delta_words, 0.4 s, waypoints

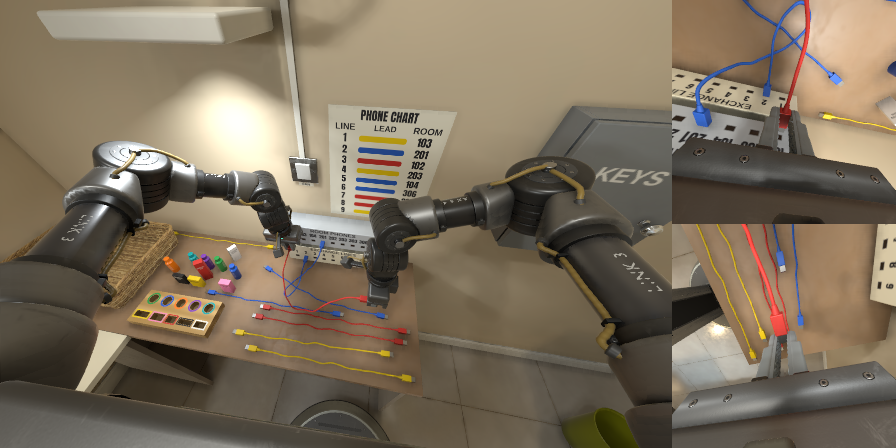R 104 586 282, 0 100 0, 17 0 99, 10. L -161 618 493, 4 97 22, -99 0 17, 14. Base. Camera 1572, 0 72 70, 100 0 0

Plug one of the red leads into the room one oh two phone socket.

R right 0 close 10 L right 5 down 1 away 22 tipaway 0 close 14 B500500500
